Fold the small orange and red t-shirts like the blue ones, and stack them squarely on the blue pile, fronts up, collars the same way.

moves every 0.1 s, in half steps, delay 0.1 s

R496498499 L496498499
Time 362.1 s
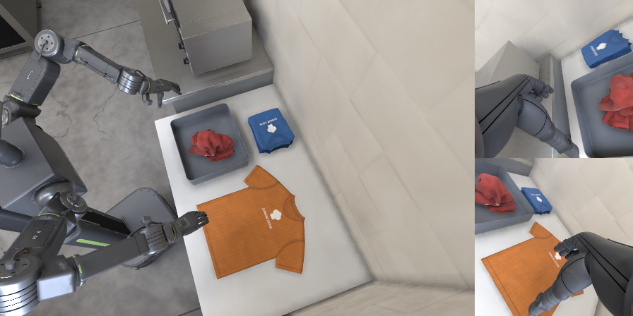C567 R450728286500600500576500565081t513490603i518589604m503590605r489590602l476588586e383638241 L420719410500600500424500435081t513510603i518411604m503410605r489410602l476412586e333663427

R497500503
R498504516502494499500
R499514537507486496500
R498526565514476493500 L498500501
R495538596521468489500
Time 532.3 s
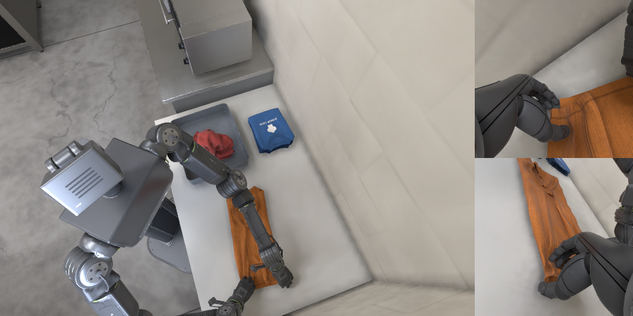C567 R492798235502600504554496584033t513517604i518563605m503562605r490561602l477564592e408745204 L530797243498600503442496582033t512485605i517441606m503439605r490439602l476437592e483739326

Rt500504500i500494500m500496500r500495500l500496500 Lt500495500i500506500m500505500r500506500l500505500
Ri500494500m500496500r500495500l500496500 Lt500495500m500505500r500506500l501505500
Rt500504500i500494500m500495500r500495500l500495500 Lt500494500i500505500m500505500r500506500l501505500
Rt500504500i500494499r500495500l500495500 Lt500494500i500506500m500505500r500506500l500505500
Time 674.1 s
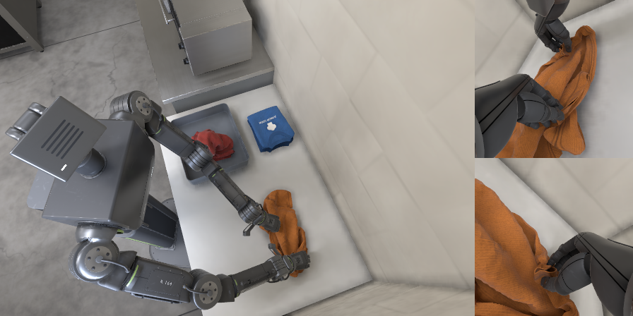C567 R550794262510599503596490528014t513525605i517551605m503551605r490551602l477553592e465710237 L523791291499600500404499527000t514463605i518454607m504463605r490462602l477460592e450728351

Rt500505500i500494500m500495500r500495500l500495500
Rt500505500i500494500m500495500r500495500l500495500
Rt500506500i500494499m500495500r500494500l500495500
Rt500507499i500493498m500494499r500494500l500495500
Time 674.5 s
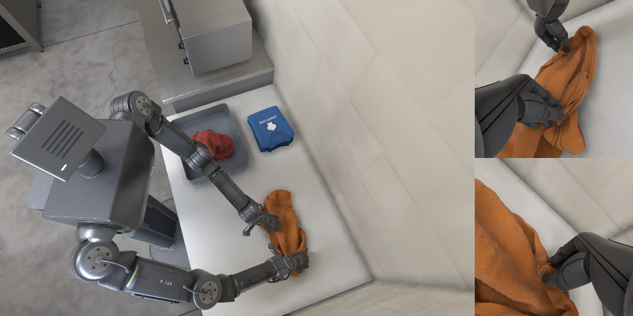C567 R550794262510599503596490528004t513529605i517546606m503546606r490545602l477546592e465710237 L523791291499600500404499527000t514463605i518454607m504463605r490462602l477460592e450728351

Rt500509499i500493498m500494499r500495500l500495500
Rt501514496i499493498m501496498
Rt503533484i498482492m502491495
Rt507548467i496472484m502485491 Lm502513491
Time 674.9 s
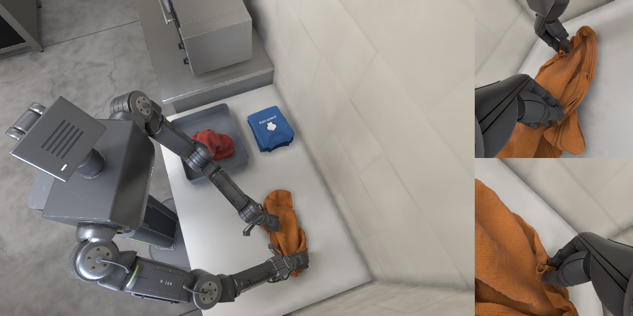C567 R550794262510599503596490528001t513530606i518544606m503543606r489539603l477540592e465710237 L523791291499600500404499527000t514463605i518454607m504463605r490462602l477460592e450728351

Rt508550461i497469481m501482489
hold
Ri496469481
hold
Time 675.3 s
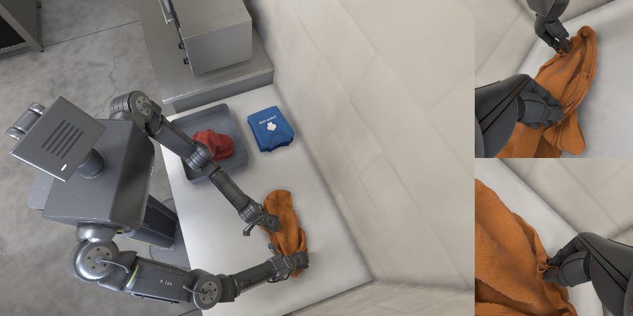C567 R550794262510599503596490528000t513532605i518544606m503544607r489539603l477540592e465710237 L523791291499600500404499527000t514462605i519453607m503463604r490462602l477460592e450728351

hold
Lt508452462
Li495534480
hold
Lt507457464m500503498
hold
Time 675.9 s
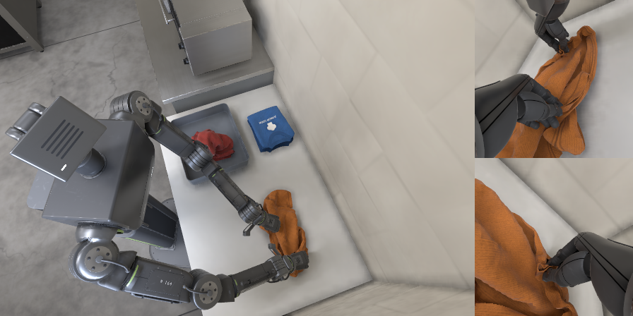C567 R550794262510599503596490528000t513532605i518544606m503544607r489539603l477540592e465710237 L523791291499600500404499527000t515457604i519449608m505474597r490462602l477460592e450728351

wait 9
R494496501
hold
hold
hold
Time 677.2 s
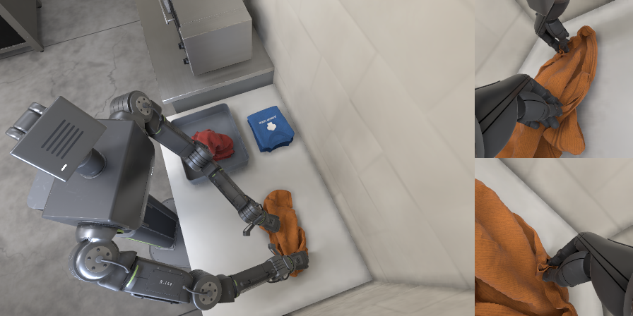C567 R550793262510599503596490528000t513532605i518544606m503544607r489539603l477540592e465710237 L523791291499600500404499527000t515457604i519450608m505474598r490462602l477460592e450728351

hold
R495486503500500498500 L499488504499500498500
R496474501 L498474508499500496500
R498456501501498496500 L499456514498498493500
R498444500501498494500e493484451 L497442520498498491500
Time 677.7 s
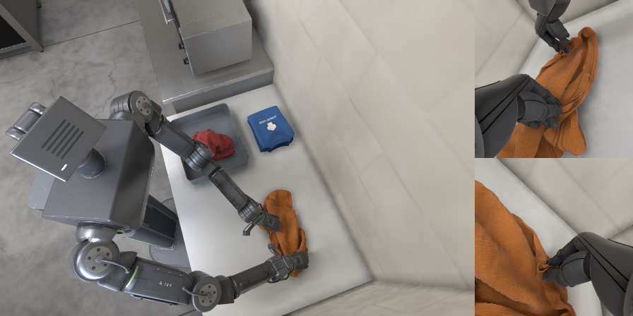C567 R550792262510599503595489528000t513532605i518544606m503544607r489539603l477540592e464710235 L523790291500600500404500527000t515457604i519449608m505474598r490462602l477460592e450728352

R498436500502496492500 L496434526498496491500
R498436500502496492500 L498432533498496489500
R498438500502496492500m502482489 L497434536497494489500
R500442500504496493500 L498438543497494489500
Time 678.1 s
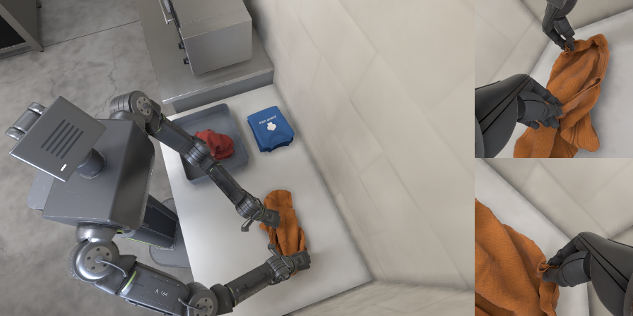C567 R550784262513599504595486529000t513532605i518544606m503544607r489539603l477540592e462708227 L523781295505600499403505525000t515457604i519449608m505474598r490462602l477460592e448730357

R500444502504498493500 L499440547497494489500
R500448502504498493500 L500444549497496489500
R500452502502498492500 L499448553498496489500
R501456502502498492500 L500450558499496487500
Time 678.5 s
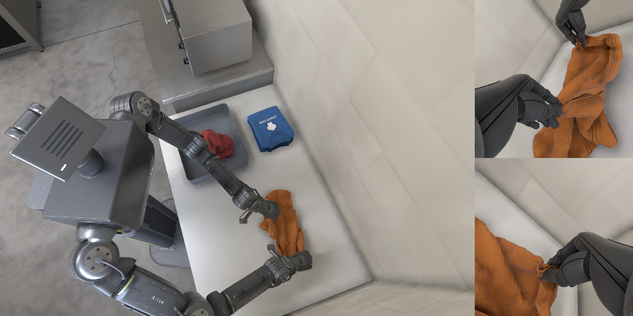C567 R551775262517598506594482530000t513532605i518544606m503544607r489539603l477540592e461706221 L524771301511599497403511522000t515457604i519449608m505474598r490462602l477460592e445731364

R502462500502496492500 L499454562498494489500t509466470e491498553
R501466502 L499458562498494489500t509476478i496525484
R501472502501498494500 L499464553498496491500t508477479i496524485
R500478502 L500474543498498493500
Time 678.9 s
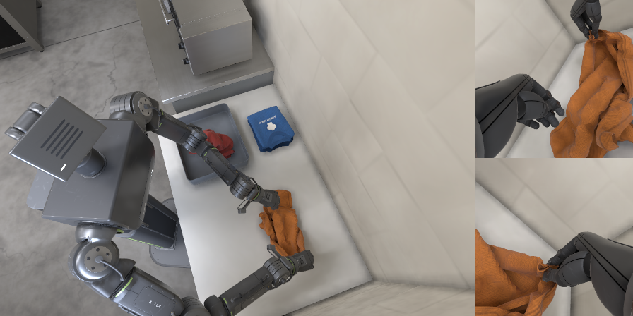C567 R552768262521597507592478532000t513532605i518544606m503544607r489539603l477540592e459704217 L524763311518598497404518519000t511441596i518461604m505471599r490462602l477460592e443731374

L499484529499498496500t501521509i499497501m499487506r500496500l500497500
Lt501522509l500496500
Lt502516507i499501500m499489505
Lt503504502i499508497m499492504
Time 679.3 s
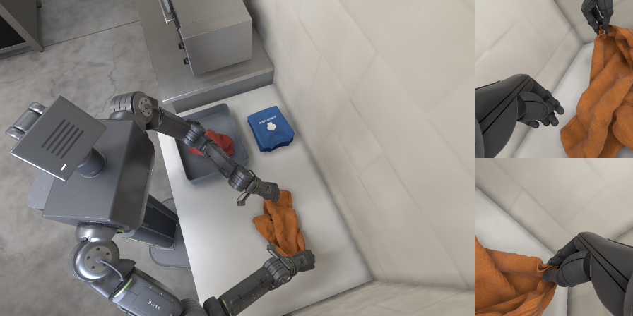C567 R552766262522597508592476532000t513532605i518544606m503544607r489539603l477540592e459704217 L524761316520598496404520518000t511445598i518458605m504469600r490459602l477458592e442731377

Lt501507504i500507497
Lt500512506i500504497m498490504
Lt500514506i500502497
Lt499514506i500500498m498491504
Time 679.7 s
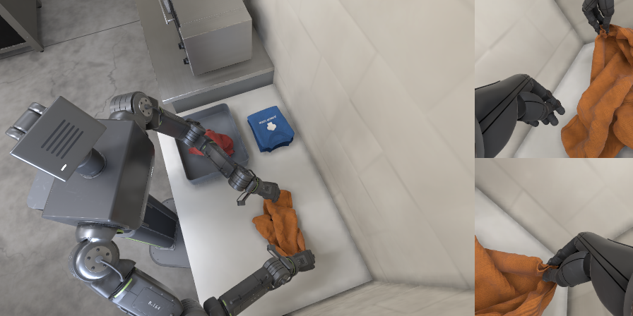C567 R552767262522597508592476532000t513532605i518544606m503544607r489539603l477540592e459704217 L525761316520598496404521518000t512446598i519460604m504468600r490458602l477456592e442731377

R500498502 Lt499514506
R500500500 Lt499512506i501498500
hold
Lt498514504i501497500m499495502
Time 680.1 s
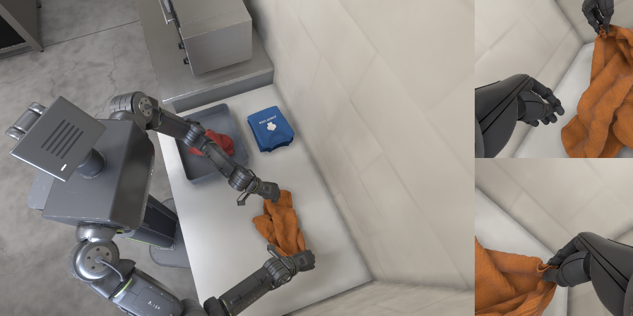C567 R552767262522597508592476532000t513532605i518544606m503544607r489539603l477540592e459704217 L524761316520598496404521518000t512449600i519461602m503463602r490458602l477456592e442731377

R498498501
L498498501t498512504i501498501
Lt498509504i501499501m499496502
hold
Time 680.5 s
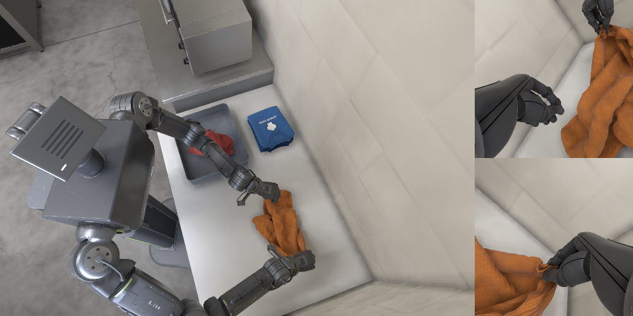C567 R552767262522597508592476532000t513532605i518544606m503544607r489539603l477540592e459704217 L524761316520598496404521518000t512451600i520461601m503463601r490458602l477456592e442731377

L496500499i501500500
L489504493500502502500t497515504i501497501m499492503r499494501l499495501
L479508487501502504500t497526506i502483503m499481503r500489501l498487501
L465514475502504509500t497531506i502477502m499477502r500479500l500481500
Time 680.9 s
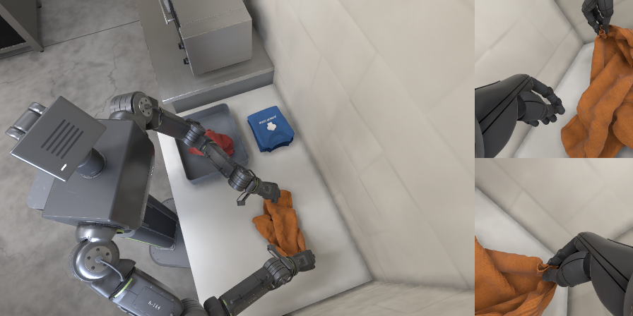C567 R552767262522597508592476532000t513532605i518544606m503544607r489539603l477540592e459704217 L524761316520598496404520518000t512452602i520461601m503461602r489457602l476455592e442731377

L455520466503504511500i502478500m500480501r501485499l501485499
L446524460503506513500t500515500i500488500m501489500r500489499l502491499
L443526457502506515500i499495500l501495499
L441528457502506515500t501504498i498499501
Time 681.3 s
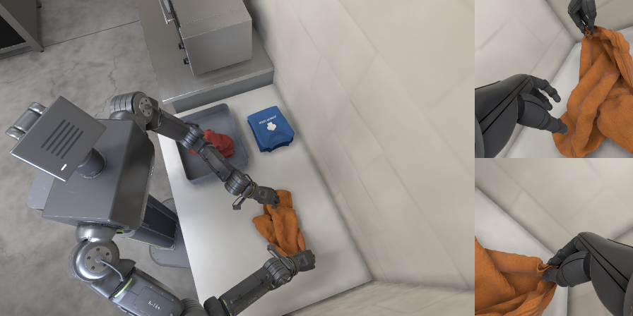C567 R552767262522597508592476532000t513532605i518544606m503544607r489539603l477540592e459704217 L518764311515599497403515520032t509482607i523437603m502438604r490438602l476436592e440732375

L441528457504506516500i497500501m500499501
L441528457504508516500t501501499
L441526457504508516500
L449522463503506513500t501500499i499501500
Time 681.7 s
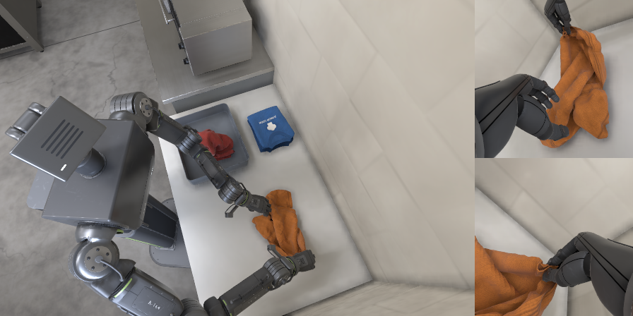C567 R552767262522597508592476532000t513532605i518544606m503544607r489539603l477540592e459704217 L509768304507600499403507524038t510486606i520435604m503435605r489436602l477433592e438734370

L460518470502504511500t501500499
L473510483
Lt501500500i499500501
Lt501500500
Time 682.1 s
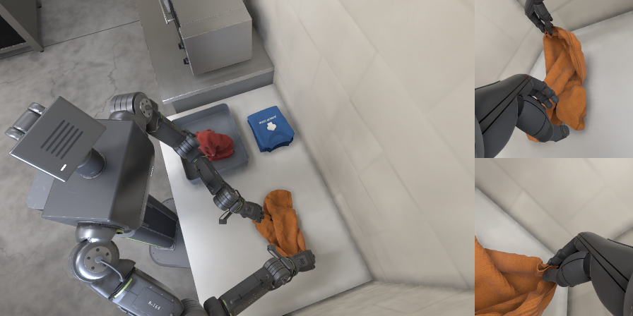C567 R552767262522597508592476532000t513532605i518544606m503544607r489539603l477540592e459704217 L502772299500600500404500527037t511486605i519436604m503435605r489436602l477433592e436735367

hold
hold
L501510502500496500500t500498500i500502500m501503500r500502500l500503500
L505522505500490500500t501493499i500504500m501502500
L510538509500482500500t500498500i500502500l500502500e498500489
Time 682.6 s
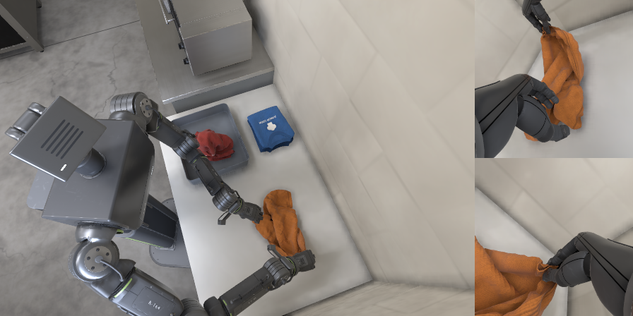C567 R552767262522597508592476532000t513532605i518544606m503544607r489539603l477540592e459704217 L502772299500600500403500526035t512485605i518437605m503437605r489436602l477435592e435735366

L511550513500476500500m500501500
L511560513500472500500t500502500
L509564513500470500500
L508566510500472498500
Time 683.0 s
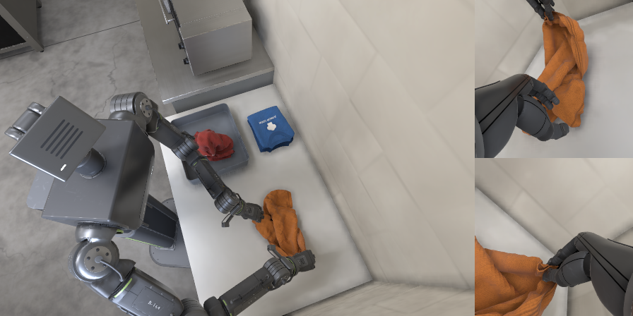C567 R552767262522597508592476532000t513532605i518544606m503544607r489539603l477540592e459704217 L503779300499600500401500516032t512483605i518438605m504438605r489437602l477436592e435735365

L506566508500474498500
L504568507500482498500
L503566505500488500500
L501558504500492500500
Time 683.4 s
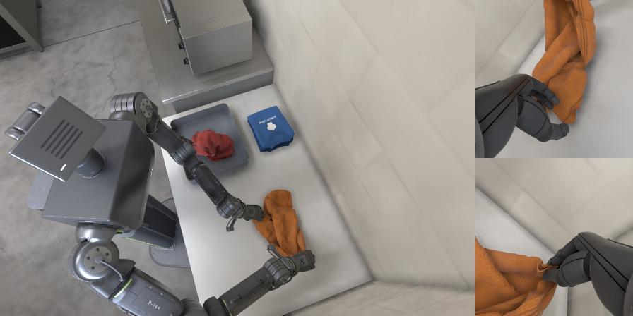C567 R552767262522597508592476532000t513532605i518544606m503544607r489539603l477540592e459704217 L505789301500600500400500502033t513483604i518438605m504438605r489437602l477436592e433736360

L499544504
L497528503
hold
hold
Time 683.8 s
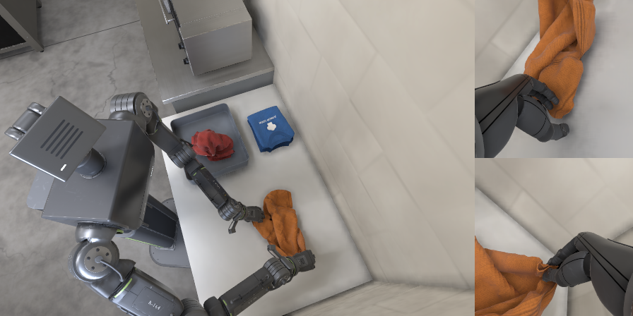C567 R552767262522597508592476532000t513532605i518544606m503544607r489539603l477540592e459704217 L505798301500600500400500498032t513483604i518438605m504439605r489437602l477436592e433736357

hold
hold
Lt500498500i500503500m500502500r500503500l500503500
Lt500495500i500505500m500504500r500505500l500505500
Lm500504500r500505500l500505500
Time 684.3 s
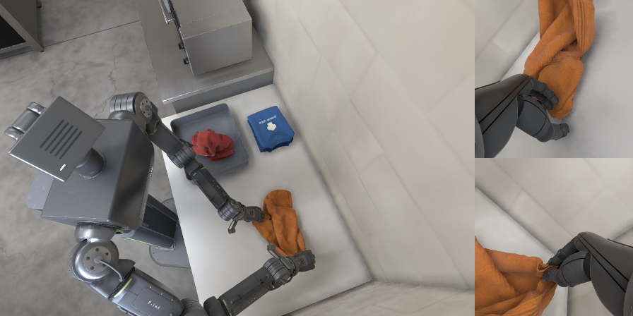C567 R552767262522597508592476532000t513532605i518544606m503544607r489539603l477540592e459704217 L505798301500600500400500498031t513482604i518439605m504439605r489439602l477438592e433736357

Lt500496500i500505500m500504500r500505500l500505500
Lt500496500i500505500m500504500r500505500l500505500
Rt508549462 Lm500504500r500505500l500505500
Lt500496500i500505500m500504500r500505500l500505500
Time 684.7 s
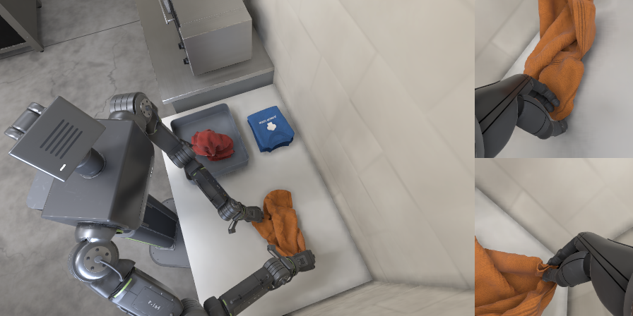C567 R552767262522597508592476532000t513532605i518544606m503544607r489539603l477540592e459704217 L505798301501600500400501498022t513478604i518443605m504444605r489445602l477443592e433736357

Lt500496500i500505500m500504500r500505500l500505500
Lt500496500m500504500r500505500l500505500
Lt500496500i500505500m500504500r500505500l500505500
Lt500496500i500504500m500504500r500505500l500505500
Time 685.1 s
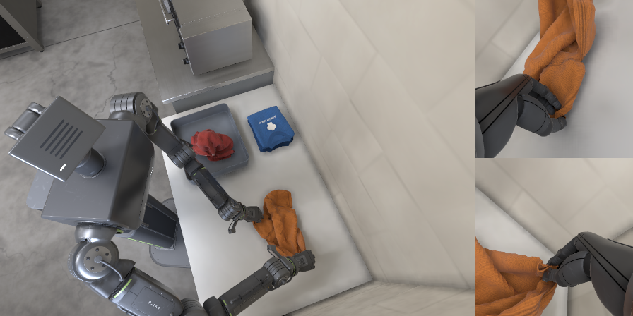C567 R552767262522597508592476532000t513532605i518544606m503544607r489539603l477540592e459704217 L505798301500600500400500498012t513473604i518448605m504449605r489451602l477450592e433736357

Lt500496500i500504500m500504500r500505500l500505500
Lt500495500i500504500m500504500r500505500l500505500
Lt500495500i500504500m500504500r500505500l501505500
Lt500494499i500505500m500504500r500505500l501504500
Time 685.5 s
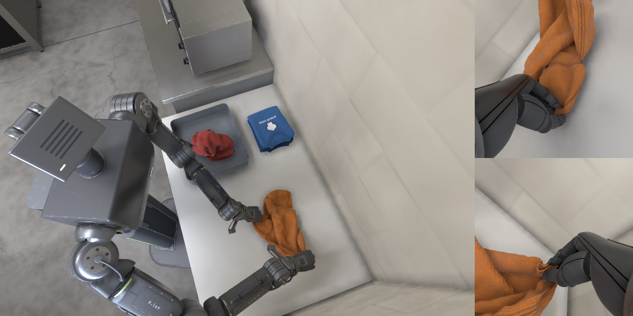C567 R552767262522597508592476532000t513532605i518544606m503544607r489539603l477540592e459704217 L505798301500600500400500498003t513469605i518453605m504454605r489457602l476456592e433736357

Lt500493500m500504501
Li500500499m500505500
Lt500497499m500506500
Lt501484495i499508498m500504498
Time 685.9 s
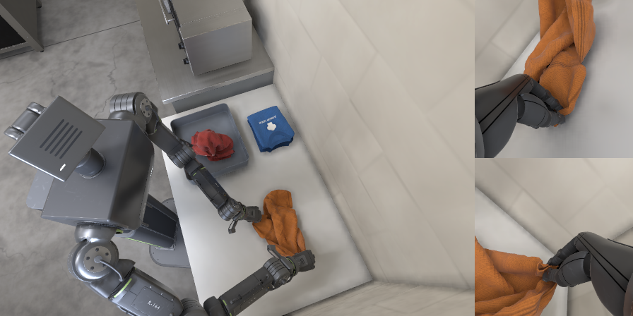C567 R552767262522597508592476532000t513532605i518544606m503544607r489539603l477540592e459704217 L505797301500600500400500498000t513468606i518455606m503457606r489462602l477460592e433736357

Lt504464483i498520493m501509495
Lt507450466i497528485m501513491
Lt509448461i497530482m501515491
hold
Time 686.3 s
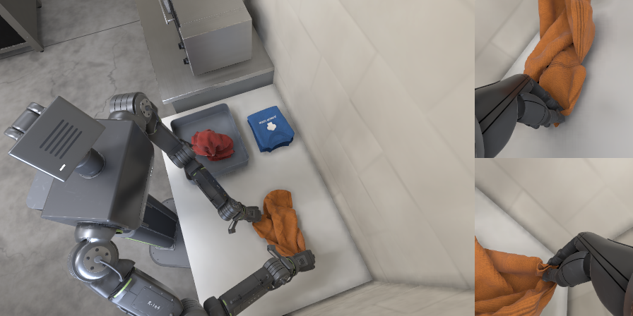C567 R552767262522597508592476532000t513532605i518544606m503544607r489539603l477540592e459704217 L505797301500600500400500498000t513467606i518456606m505458606r489462602l477460592e433736357

hold
hold
hold
hold
Lt509449461
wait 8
R500496502 L499494504500498498500
L499478506
R501492502 L500456510501500496500
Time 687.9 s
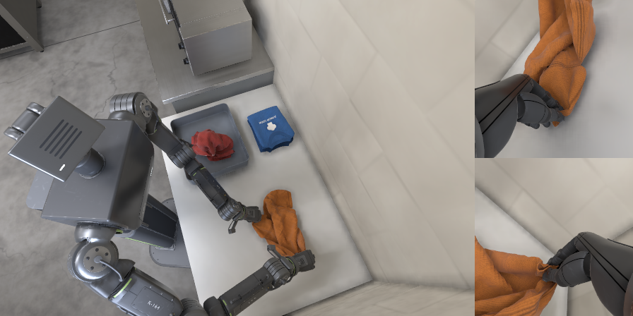C567 R552767262522597508592476532000t513532605i518544606m503544607r489539603l477540592e459704217 L505797301500600500400500498000t513465606i518456606m503460605r489462602l477460592e433736357

R501490502 L503436513499500494500e498500526
R501488502 L504424517500502492500e501500531
R500488502500500498500 L506420518500502490500t510453463e503500532
R501488502 L509420523501502488500e503498532
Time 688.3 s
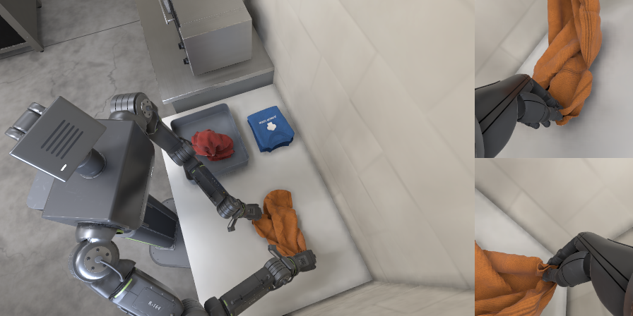C567 R553766262522597508592476532000t513532605i518544606m503544607r489539603l477540592e460704217 L506790303503600500400503498000t512462605i518456606m503459606r489462602l477460592e432736360

R502488500 L513420524499502487500
R502488500500500498500 L518422529499504487500
R502488500 L519424531499504487500
R501488502501500496500 L522428536501504488500
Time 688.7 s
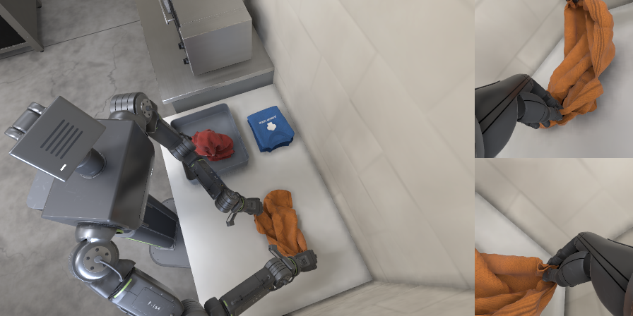C567 R554764262523597508592475531000t513532605i518544606m503544607r489539603l477540592e460703217 L508776307510600500400510499000t511462605i518456606m503459606r489462602l477460592e432736367

R501488502 L524432537501504488500
R502488500 L527434540501504488500
R502488500500500498500 L531436543499504487500
R502488499 L534438545499506487500
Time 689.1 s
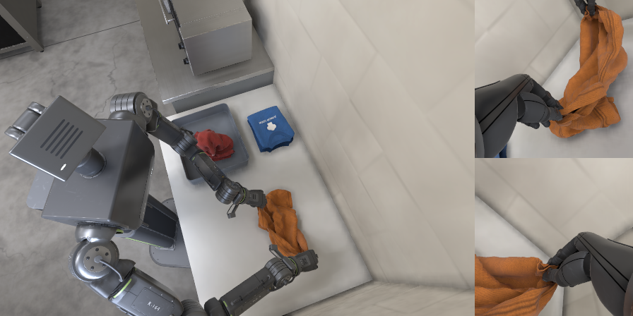C567 R554762262525597509591474531000t513532605i518544606m503544607r489539603l477540592e460703216 L513765313516599500401516502000t511462605i518456606m503459606r489462602l477460592e434734372

R500488500500500498500 L534442545499506487500
R500490500 L531450541500504490500i496530482e522486536
R500492500500500498500 L525462533500502492500e520488529
L516476520
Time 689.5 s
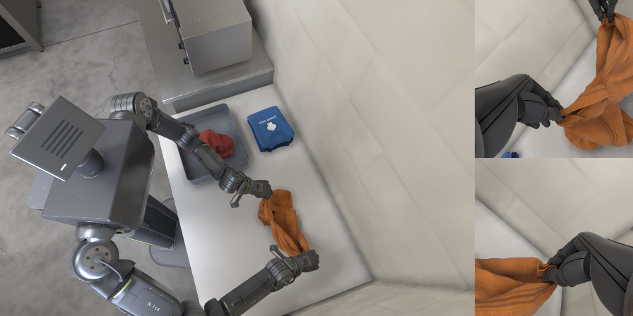C567 R555761262525596509591473531000t513532605i518544606m503544607r489539603l477540592e460702216 L518756319522598499403522504000t511462605i518456606m503458606r489462602l477460592e437732378

L508486510501500496500
hold
hold
hold
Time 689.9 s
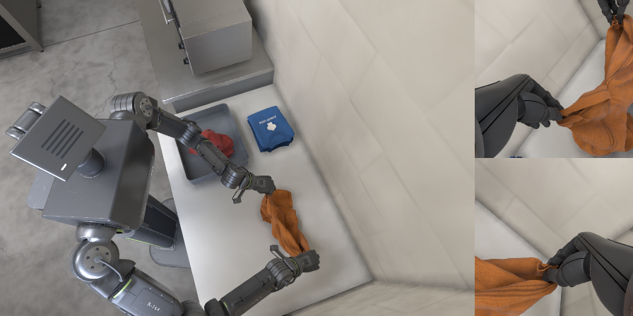C567 R555761262526596509591473531000t513532605i518544606m503544607r489539603l477540592e460702216 L520754321524597499403524504000t511462605i518456606m503458606r489462602l477460592e438732379

hold
L498500501
hold
hold
hold
hold
hold
L498498501
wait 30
R500488502501500496500 L503486505499500498500
R504478501501498494500 L508470510499498494500
R508462502504498491500 L517446516498498489500
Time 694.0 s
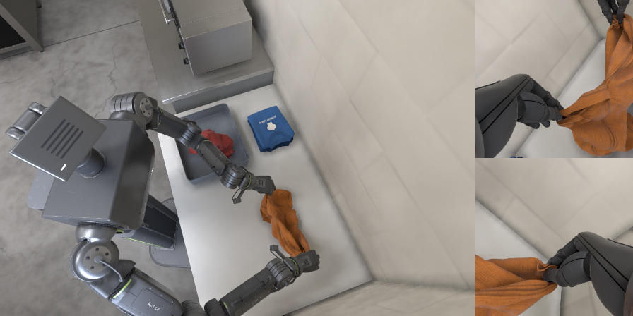C567 R555760262526596509591473531000t513532605i518544606m503544607r489539603l477540592e460702216 L520754321524597499403524504000t511462605i518456606m503458606r489462602l477460592e438732379

R514452503505498489500 L521430522499496485500
R516442504505498489500 L527420525500496484500
R517438504505498487500 L530414528500496484500
R519434505505498487500 L533412527500496484500
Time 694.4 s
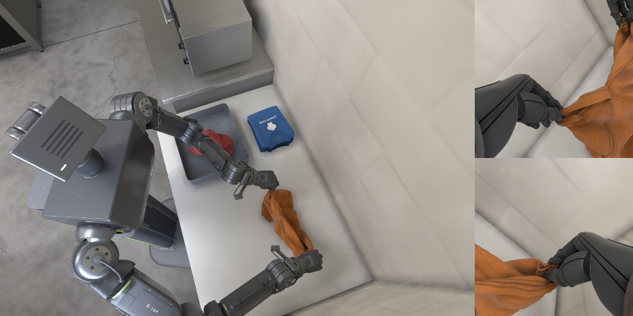C567 R557754262531594511589467532000t514532605i518545606m503544607r489539603l477540592e460701214 L524745324530595499405530503000t511462605i518456606m503458606r489462602l477460592e440731380

R520436503506498485500 L533410527500494484500e537480509
R522434503504498484500 L533410525500494482500
R521434505504496484500 L533412525500494482500m502515490
R521432505506496485500 L533412527500496482500
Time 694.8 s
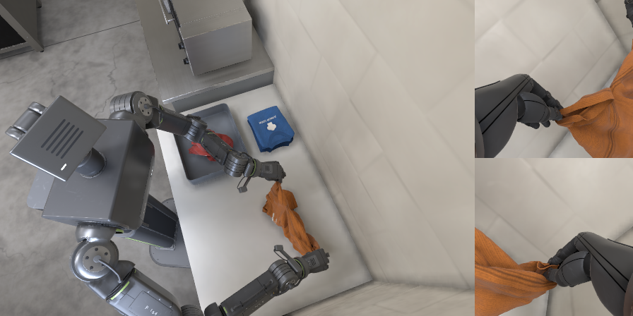C567 R561744263537592514586460531000t514532605i518545606m503544607r489539603l477540592e460699213 L529731328538592500408538500000t511462605i519456606m503458606r489462602l477460592e445728381

R521432505505496487500 L533412527500496482500
R521432505506498485500 L533414525500496482500
R523428506506498485500 L535412525500496482500
R523428506506498485500 L536412523500498484500
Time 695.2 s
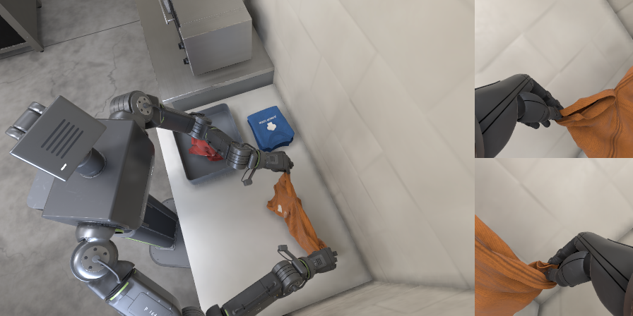C567 R565734263544588517582453532000t514532605i518545606m503544607r489538603l477540592e462696212 L535718332547588501412547498000t511460604i519456606m502456606r489462602l477460592e450725382

R525428506508498483500 L536412523500498484500e544470507
R525426506506498483500e518472502 L537412524500498484500
R527428509506498483500e519472505 L537412524500496482500
R527426509506498485500e521468507 L538414522500496482500
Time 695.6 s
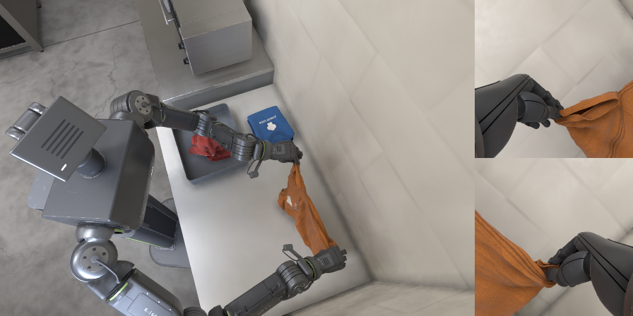C567 R570721264552583521577444531000t514533605i518545606m503544607r489538603l477540592e464692212 L542703335555583502417555497000t510458604i519456606m502455607r489462602l477460592e458720383

R527426509506498485500 L538414522500498482500
R527424507506496485500 L538414520502498482500
R527422507506496483500 L538414520502498482500
R529422507508498483500 L540414520502496482500
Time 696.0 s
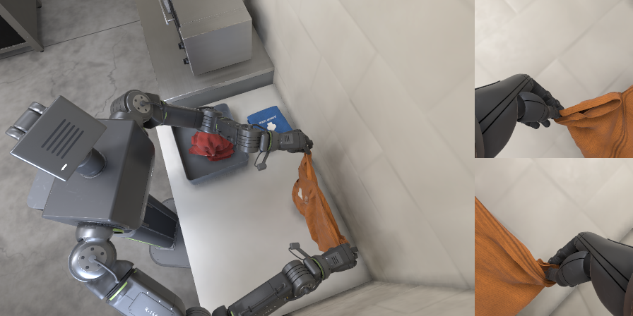C567 R575711265557578524572438530000t514533605i518545606m503544607r489538603l477540592e466688213 L548691338562578503422562496000t510458603i519456606m502455607r489462602l477460592e462716383

R529420509508498483500 L542414521500496482500
R531420510506498483500 L543414519500498482500
R529424509506498485500 L541416518500498484500
R525432508505498487500 L535428515499498485500
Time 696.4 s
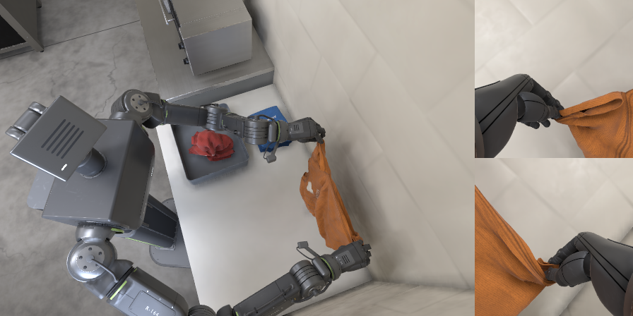C567 R581698267564571528565430528000t514533605i518545606m503544607r489538603l477540592e470682216 L556676341570572505429570496000t510458603i519456606m502455607r489462602l477460592e470708381

R519444507505498489500 L526442512499498487500
R511464505 L515464508
R503480503
hold
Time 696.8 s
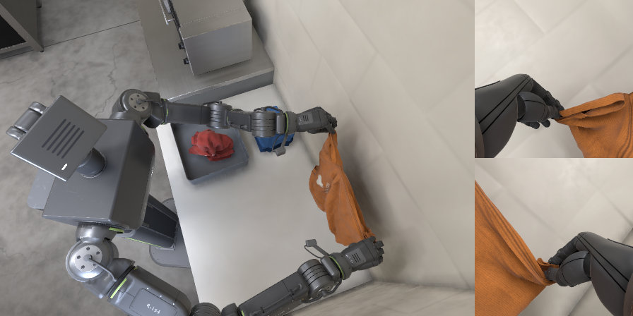C567 R584690268567567531562426527000t514533605i518545606m503544607r489538603l477540592e472678217 L561668343573568505433574495000t510458603i519456606m502455607r489462602l477460592e473705381

L498496501
hold
hold
hold
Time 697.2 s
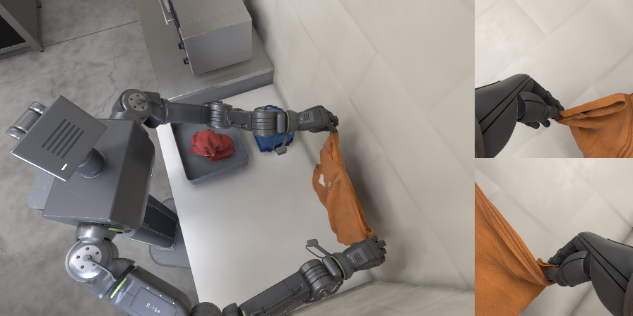C567 R585689268568567531561426527000t514533605i518546606m503544607r489538603l477540592e473678217 L561667343574567505433574495000t510458603i519456606m502455607r489462602l477460592e473705381

hold
hold
R493500502
hold
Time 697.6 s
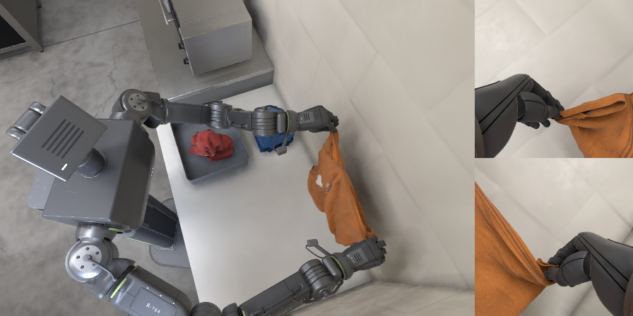C567 R585689268568567531561426527000t514533605i518546606m503544607r489538603l477540592e473678217 L561667343574567505433574495000t510458603i519456606m502455607r489462602l477460592e473705381

hold
hold
hold
hold
